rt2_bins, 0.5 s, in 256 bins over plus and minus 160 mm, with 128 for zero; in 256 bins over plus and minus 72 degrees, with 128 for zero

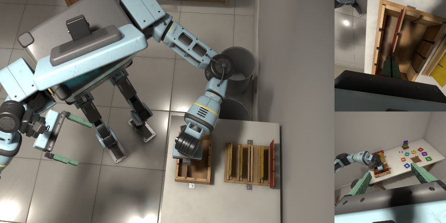R 374 -190 505, 67 53 -52, 63 -78 2, 110. L 510 99 66, -1 1 -100, 67 74 0, 2. Base. Camera 812 -127 1533, -33 18 -93, 59 80 -5

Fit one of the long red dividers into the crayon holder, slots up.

0 128 128 128 128 128 128 0 128 128 127 128 128 128 200 128 128 128
